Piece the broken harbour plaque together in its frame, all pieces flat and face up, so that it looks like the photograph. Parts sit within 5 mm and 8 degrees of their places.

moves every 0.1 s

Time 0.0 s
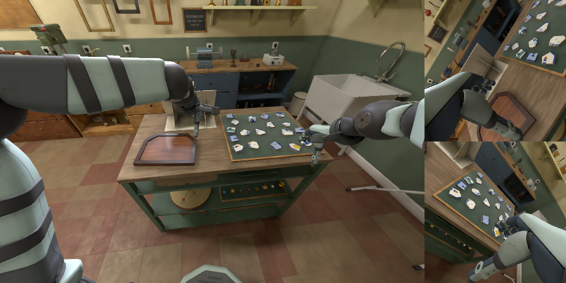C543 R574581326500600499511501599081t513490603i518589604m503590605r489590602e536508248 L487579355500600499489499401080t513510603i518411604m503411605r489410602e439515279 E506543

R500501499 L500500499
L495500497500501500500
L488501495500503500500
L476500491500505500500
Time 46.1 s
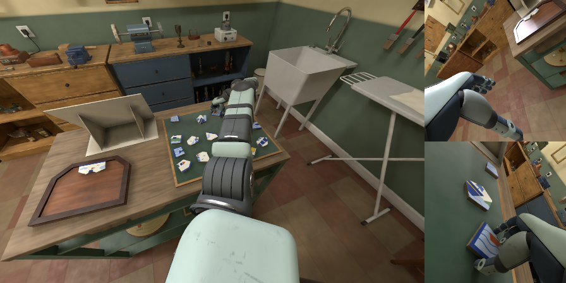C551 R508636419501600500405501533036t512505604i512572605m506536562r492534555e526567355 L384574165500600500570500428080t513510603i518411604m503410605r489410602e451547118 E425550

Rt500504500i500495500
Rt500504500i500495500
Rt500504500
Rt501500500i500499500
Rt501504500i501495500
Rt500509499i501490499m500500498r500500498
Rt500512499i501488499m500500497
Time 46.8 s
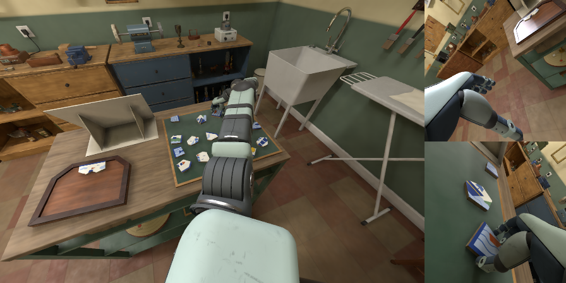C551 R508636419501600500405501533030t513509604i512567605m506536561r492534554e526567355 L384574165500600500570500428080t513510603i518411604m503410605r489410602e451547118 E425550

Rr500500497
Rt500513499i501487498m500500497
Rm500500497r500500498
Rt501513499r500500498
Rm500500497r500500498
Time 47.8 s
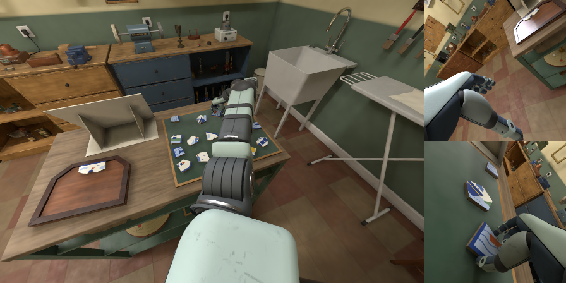C551 R508636419501600500405501533029t512509604i512566605m506537554r492534549e526567355 L384574165500600500570500428080t513510603i518411604m503410605r489410602e451547118 E425550

hold
hold
R501496499500501500500r500501499
R501489499
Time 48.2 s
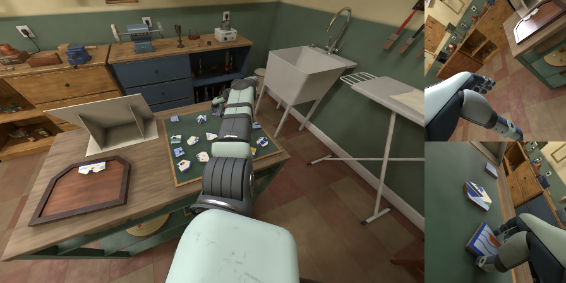C551 R508634418501600500406501533030t513509604i512566605m506537553r492535547e526566354 L384574165500600500570500428080t513510603i518411604m503410605r489410602e451547118 E425550

R500481499
R500476499
R500478500
R500485500
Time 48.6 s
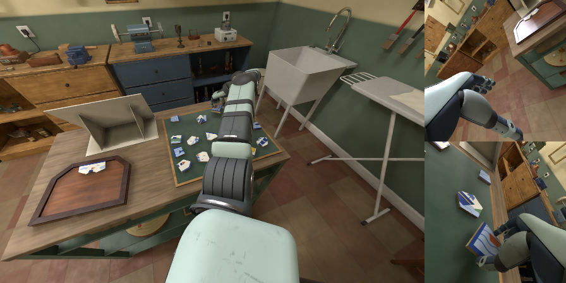C551 R508625419501600500406501534030t513509604i512566605m506537553r492536547e525560354 L384574165500600500570500428080t513510603i518411604m503410605r489410602e451547118 E425550

R501493500
hold
hold
hold
B500500501
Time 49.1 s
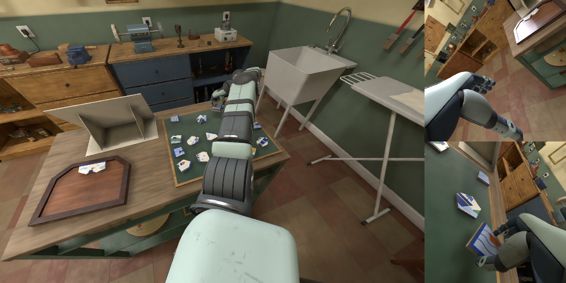C551 R508624419501600500406501533030t513509604i512566605m506537553r492536547e526560354 L384574165500600500570500428080t513510603i518411604m503410605r489410602e451547118 E425550

B500500510
B500499527
B500499544
B501499555
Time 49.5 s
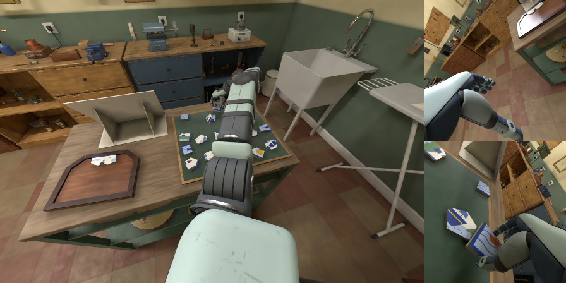C551 R508624418501600500406501533030t513509604i512566605m506537553r492536547e528560353 L384574165500600500570500428080t513510603i518411604m503410605r489410602e449547119 E425550

B501498560
R500500499t500513499 B500498557
B500499547
B500499532
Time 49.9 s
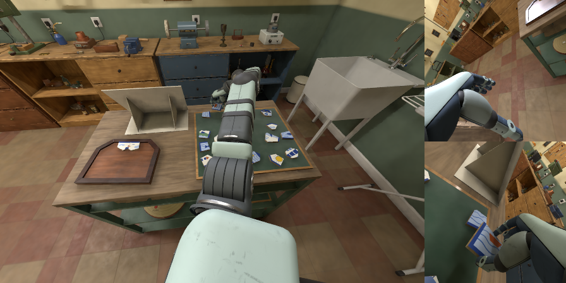C551 R508624419501600500406501533030t512509605i512566605m506537553r492536547e527560353 L384574165500600500570500428080t513510603i518411604m503410605r489410602e450547119 E425550

B500500514
hold
hold
hold
hold
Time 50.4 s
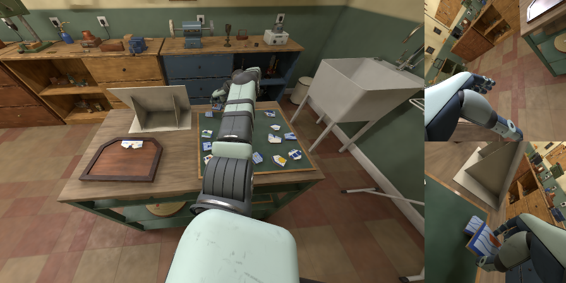C551 R508624419501600500406501533030t512509605i512566605m506537553r492536547e526560354 L384574165500600500570500428080t513510603i518411604m503410605r489410602e451547118 E425550

hold
Re501496499
hold
R498500495500501500500
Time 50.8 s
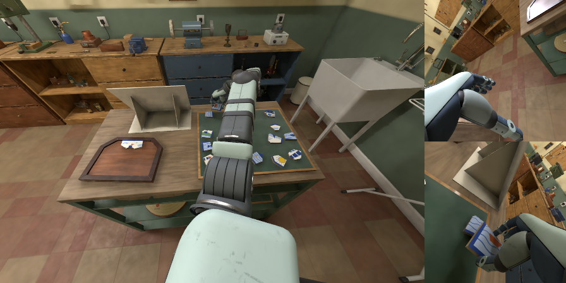C551 R508624418501600500406501534030t512509605i512566605m506537553r492536547e526559353 L384574165500600500570500428080t513510603i518411604m503410605r489410602e451547118 E425550

R495500489500503500500
R489499481500505500500
R483499473499507500500
R478499466499508500500e460461485
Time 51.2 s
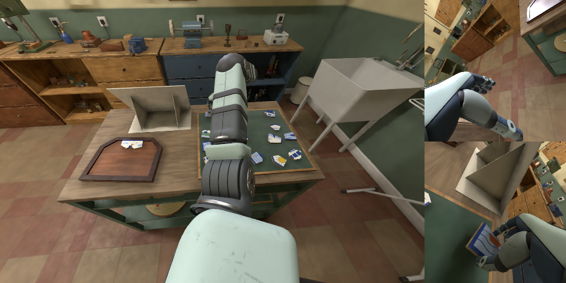C551 R503624411501600499408501540030t512509605i512566605m506537553r492536547e514546351 L384574165500600500570500428080t513510603i518411604m503410605r489410602e451547118 E425550

R472500459499511500500
R467500453499513500500
R463500451498513500500
R459500452498514500500
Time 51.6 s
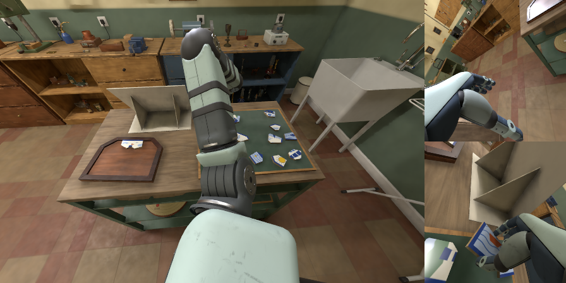C551 R486624390500600498419501558030t512509605i512566605m506537553r492536547e493531341 L384574165500600500570500428080t513510603i518411604m503410605r489410602e452547118 E425550

R455500454498515500500
R453500456498515500500
R451501459498515500500
R450501462498515500500
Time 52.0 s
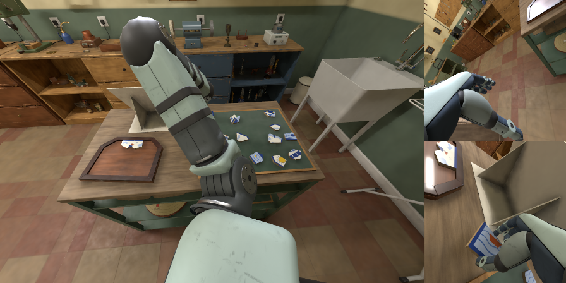C551 R465624371500600496434503575030t512509605i512566605m506537553r492536547e472523322 L384574165500600500570500428080t513510603i518411604m503410605r489410602e452547118 E425550

R448500464498515499500
R447499465498515499500
R446500466498515500500
R446500468498515500500e481509439
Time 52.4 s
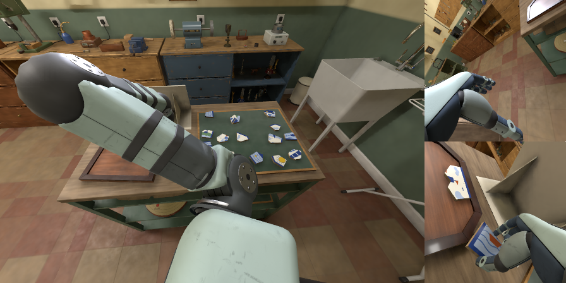C551 R441624356500600493453506588030t512509605i512566605m506537553r492536547e454527293 L384574165500600500570500428080t513510603i518411604m503410605r489410602e452547118 E425550

R445500470499516499500e497500456
R444499471499516500500e505494474
R444499472499515500500e505495490
R444499473499515499500e501499503
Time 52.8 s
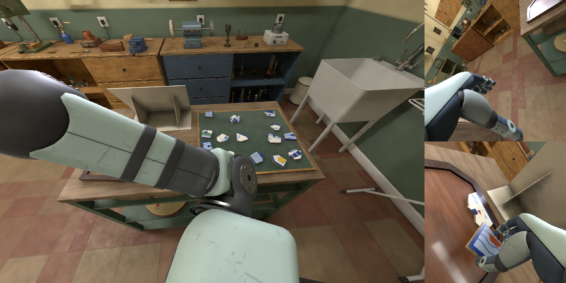C551 R419624345500600492471508596030t512509605i512566605m506537553r492536547e453526280 L384574165500600500570500428080t513510603i518411604m503410605r489410602e452547118 E425550

R443500473499515500500e495505512
R442500474499515500500e488514515
R443500475498515499500e480526509
R446501476498514499500
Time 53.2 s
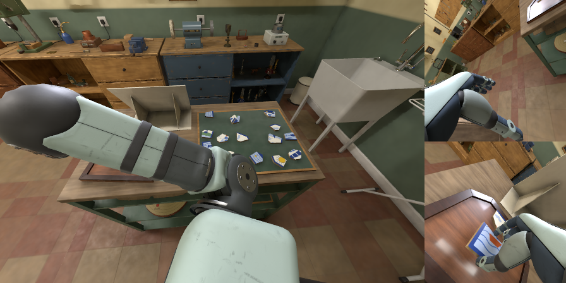C551 R391624332499599490497510599030t512509605i512566605m506537553r492536547e448532285 L384574165500600500570500428080t513510603i518411604m503410605r489410602e452547118 E425550

R453505478499512499500
R462510483499510500500
R477513490500506500500
R490513496500502500500
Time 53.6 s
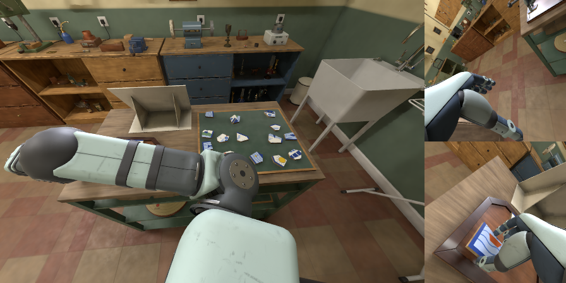C551 R377629325500599489510511599030t512509605i512566605m506537553r492536547e440549283 L384574165500600500570500428080t513510603i518411604m503410605r489410602e452547118 E425550

R497508499
R500502500500500501500
hold
hold
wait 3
